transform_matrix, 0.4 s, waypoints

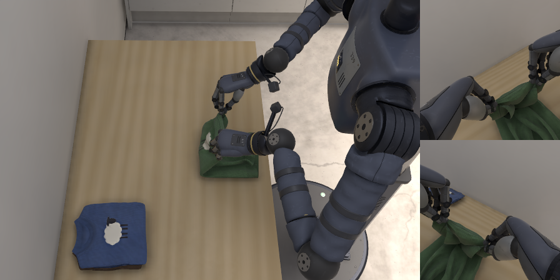R 393 -94 145, 20 29 -94, 96 11 24, 0, tips 13 41 125, 21 51 126, 3 53 127, -12 47 122, -28 49 110. L 385 37 150, 23 -27 -93, -97 4 -25, 0, tips 14 -42 125, 22 -47 125, 4 -54 127, -13 -47 122, -28 -49 110. Base. Camera 407 781 1327, 1 -54 -84, -100 -9 4
right matrix: -0.174 0.963 0.204 0.393 0.951 0.112 0.287 -0.094 0.254 0.244 -0.936 0.145; gripper: 0.000; thumb: 0.013 0.041 0.125; index: 0.021 0.051 0.126; middle: 0.003 0.053 0.127; ring: -0.012 0.047 0.122; little: -0.028 0.049 0.110
left matrix: -0.100 -0.968 0.230 0.385 -0.962 0.035 -0.271 0.037 0.254 -0.249 -0.935 0.150; gripper: 0.000; thumb: 0.014 -0.042 0.125; index: 0.022 -0.047 0.125; middle: 0.004 -0.054 0.127; ring: -0.013 -0.047 0.122; little: -0.028 -0.049 0.110
base: 0.000 0.000 0.000

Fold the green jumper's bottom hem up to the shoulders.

right matrix: -0.177 0.953 0.246 0.360 0.951 0.101 0.293 -0.095 0.255 0.285 -0.924 0.131; thumb: 0.016 0.058 0.119; index: 0.020 0.041 0.122; middle: 0.004 0.046 0.124; little: -0.028 0.050 0.110
left matrix: -0.103 -0.955 0.277 0.351 -0.961 0.024 -0.275 0.034 0.256 -0.295 -0.921 0.136; thumb: 0.016 -0.057 0.119; index: 0.020 -0.039 0.121; middle: 0.005 -0.047 0.123
